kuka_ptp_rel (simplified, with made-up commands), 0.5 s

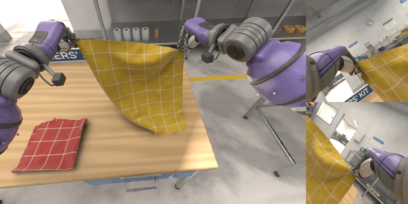R joints 57 48 -35 115 37 -49 28, 576 -146 1108, 49 21 -84, 77 34 54, 0, tips 15 40 125, 22 50 126, 8 49 125, -13 47 122. L joints 37 43 -15 124 16 -43 33, 564 198 1139, 73 -16 -67, -65 15 -75, 0, tips 14 -45 125, 22 -52 126, 4 -47 125, -13 -47 122. Torso joints 496. Base. Head -5 52. Camera 124 -6 1382, 61 -5 -79, -9 -100 0

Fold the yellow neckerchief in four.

R: PTP_REL {A1 5.00, A2 -4.28, A3 2.95, A4 -5.25, A5 -7.02, A6 -1.40, A7 2.26}
L: PTP_REL {A1 15.96, A2 -4.22, A3 -5.64, A4 -12.01, A5 4.31, A6 -1.12, A7 -4.15}
L: GRIP(0.5)
